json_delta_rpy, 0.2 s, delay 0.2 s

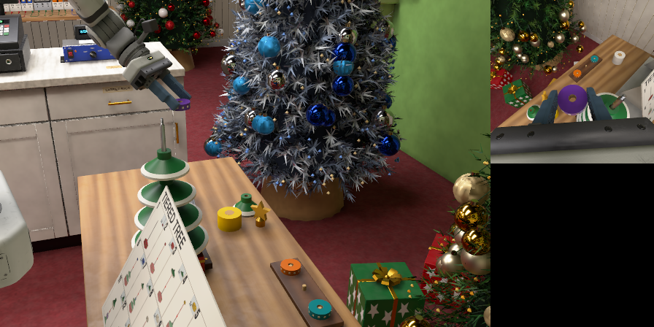R 536 64 1097, 45 -61 -65, -81 -59 -1, 44. Camera 83 -911 1429, 49 77 -41, 84 -54 0

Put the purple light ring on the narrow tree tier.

{"arm": {"position": {"x": -25.8, "y": -19.2, "z": -1.8}, "rotation": {"roll": 0.1, "pitch": 0.0, "yaw": -1.8}, "grip": 0.32}}
